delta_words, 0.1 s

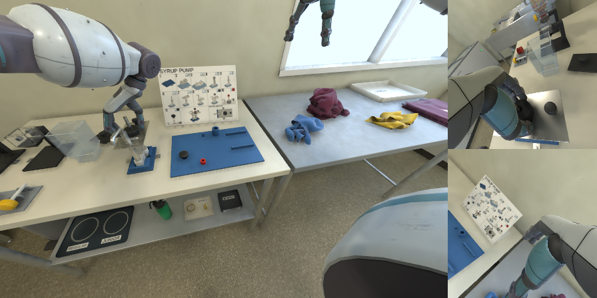R 279 68 631, 0 100 0, -54 0 84, 119, tips 21 -14 152, 30 130 154, 6 130 155. L -362 338 482, 0 100 -1, 80 0 60, 47, tips 22 -25 153, 33 -91 155, 9 -94 154. Base. Camera 478, 0 68 73, 100 0 0

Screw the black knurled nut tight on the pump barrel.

R up 1 near 1 tipaway 0t500500500 L up 1 near 2 cw 26 close 18t501489498i500508498m500508498 B500500500
